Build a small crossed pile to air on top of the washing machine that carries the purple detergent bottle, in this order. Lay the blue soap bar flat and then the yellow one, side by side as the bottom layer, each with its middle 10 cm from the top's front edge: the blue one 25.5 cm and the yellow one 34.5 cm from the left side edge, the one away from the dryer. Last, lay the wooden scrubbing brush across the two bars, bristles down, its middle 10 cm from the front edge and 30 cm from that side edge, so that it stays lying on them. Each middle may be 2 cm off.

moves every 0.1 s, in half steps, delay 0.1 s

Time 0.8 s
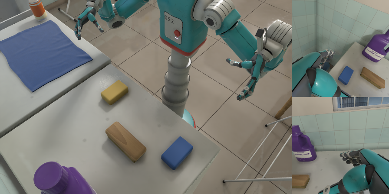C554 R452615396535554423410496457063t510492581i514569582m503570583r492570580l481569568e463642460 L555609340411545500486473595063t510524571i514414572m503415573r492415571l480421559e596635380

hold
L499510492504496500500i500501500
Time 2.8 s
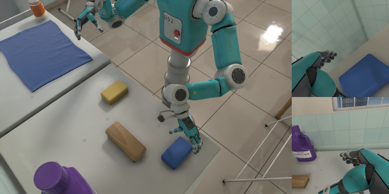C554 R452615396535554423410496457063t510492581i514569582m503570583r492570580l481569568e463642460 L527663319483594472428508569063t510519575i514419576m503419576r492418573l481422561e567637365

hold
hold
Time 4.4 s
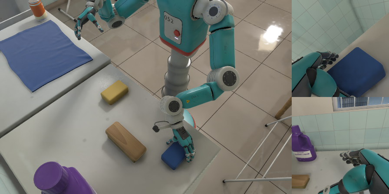C554 R452615396535554423410496457063t510492581i514569582m503570583r492570580l481569568e463642460 L524674316484594470429510570063t510514578i514425579m503424580r492424577l482428566e563640367

Lt500501500i500501500m500501500
Lt500498501i500502501m500502501r500506503l500503502
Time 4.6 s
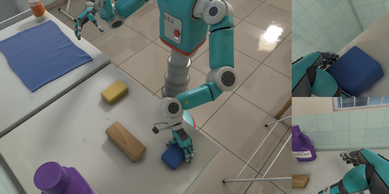C554 R452615396535554423410496457063t510492581i514569582m503570583r492570580l481569568e463642460 L524675316484594470429510570063t510511579i514426579m503425580r492424578l482428566e562641367

Lt500486503i500506502m500504501
Lt500495503i500506503m500509503r500511502l500510505
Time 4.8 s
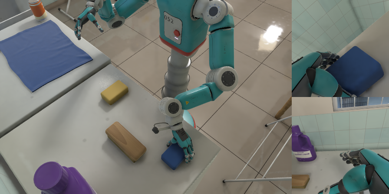C554 R452615396535554423410496457063t510492581i514569582m503570583r492570580l481569568e463642460 L524675316484594470429510570063t510511579i514427580m503426580r492426578l482429566e562641367

Lt500498501i500508502m500510502r500513500l499501501
Lt499507497i500512501m500508501r500511500
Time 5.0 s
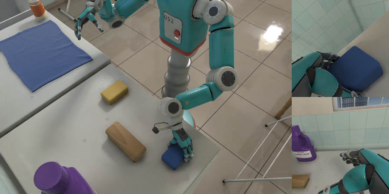C554 R452615396535554423410496457063t510492581i514569582m503570583r492570580l481569568e463642460 L524675316484594470429510570063t511505581i514432582m503430581r492431580l482432568e562641367

Li500513501m500512501r500510500
Lt500483503i500505501m500503500r500501500l500501501
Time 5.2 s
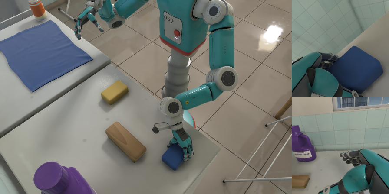C554 R452615396535554423410496457063t510492581i514569582m503570583r492570580l481569568e463642460 L524675316485594470429510570062t511509580i514437583m503437582r492439580l481432568e562641367

Lt502461502i500508501m500505500r500499500
Lt503451497i500514500m500506499r500497500l500502501
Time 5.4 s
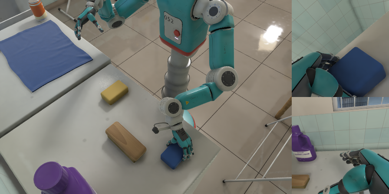C554 R452615396535554423410496457063t510492581i514569582m503570583r492570580l481569568e463642460 L524675315484594470429510570060t510511579i514441583m503442583r492442580l481432568e562641367

Lt502459495i499521499m500512498r500507500l500502501
Lt500462495i499524499m500514498l500502501
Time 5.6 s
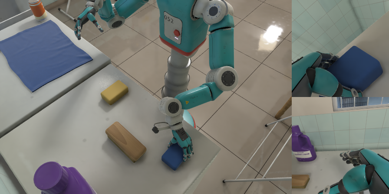C554 R452615397535553423410496457063t510492581i514569582m503570583r492570580l481569568e463642460 L524675316484594470429510570056t512503582i514436583m502438583r492438580l481432568e562641367

Li500525499m501515498
hold
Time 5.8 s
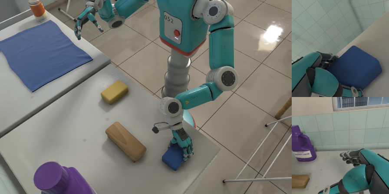C554 R452615396535554423410496457063t510492581i514569582m503570583r492570580l481569568e463642460 L524675316484594470429510570055t512502582i513437583m502438583r491439580l481433568e562641367

L500496504
L495478512
L484460527
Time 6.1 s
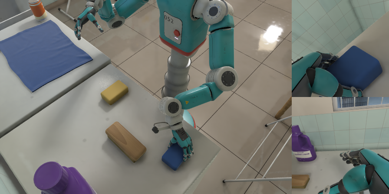C554 R452615396535554423410496457063t510492581i514569582m503570583r492570580l481569568e463642460 L524675316485594470429510570055t512502582i514437583m503438583r491439580l481433568e562641367

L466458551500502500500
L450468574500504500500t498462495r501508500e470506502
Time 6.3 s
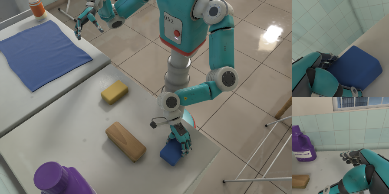C554 R452615396535554423410496457063t510492581i514569582m503570583r492570580l481569568e463642460 L522670319484594470429510570055t512502582i514437583m503438583r491439580l481433568e562640367

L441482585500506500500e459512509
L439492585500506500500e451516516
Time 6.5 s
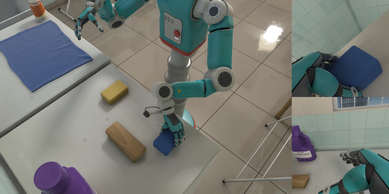C554 R452615396535554423410496457063t510492581i514569582m503570583r492570580l481569568e463642460 L516667328484594471431510571055t512502582i514437583m503438583r492439580l481433568e560641367

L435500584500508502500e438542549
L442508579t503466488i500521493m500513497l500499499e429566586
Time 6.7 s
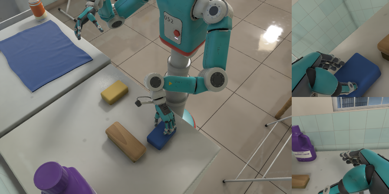C554 R452615396535554423410496457063t510492581i514569582m503570583r492570580l481569568e463642460 L509667336483594471432510573018t509479582i514454583m503448582r492444580l481434569e555643369

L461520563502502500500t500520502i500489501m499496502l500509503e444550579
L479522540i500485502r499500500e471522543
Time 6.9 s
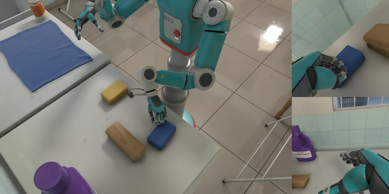C554 R452615397535553423410496457063t510492581i514569582m503570583r492570580l481569568e463642460 L503668344482594472433509574000t510465577i514461581m503454580r492446580l481434569e548650377

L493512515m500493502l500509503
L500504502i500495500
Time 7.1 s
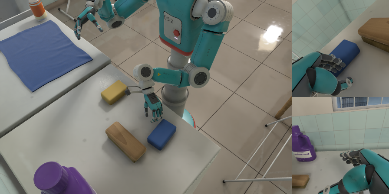C554 R452615397535553423410496457063t510492581i514569582m503570583r492570580l481569568e463642460 L501670348482594472434510574028t510486582i514449583m502448583r492446580l481441571e545653383

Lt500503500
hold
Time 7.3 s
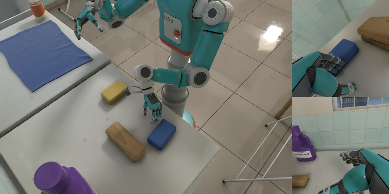C554 R452615397535553423410496457063t510492581i514569582m503570583r492570580l481569568e463642460 L501671348482594472434510574035t510491582i514447583m503446583r491446580l481444572e545653383

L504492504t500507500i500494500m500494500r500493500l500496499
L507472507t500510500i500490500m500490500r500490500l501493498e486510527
